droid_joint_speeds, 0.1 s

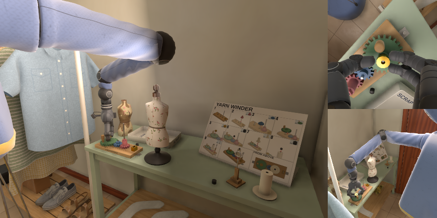R joints 87 1 -106 98 -74 -6 129, 608 196 54, 0 0 -100, 54 84 0, 27, tips 0 -27 159, 15 23 159, -15 24 160. Torso joints 772. Base. Camera 130 -736 469, 69 69 -24, 70 -71 -1

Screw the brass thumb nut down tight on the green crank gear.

[0.14, -0.08, -0.18, -0.04, 0.17, 0.20, -1.81, 0.83, 0.000, 0.000, 0.000, 0.000, 0.000, 0.000, 0.000, 0.000, 0.000, -0.001, 0.000, 0.000, 0.00]
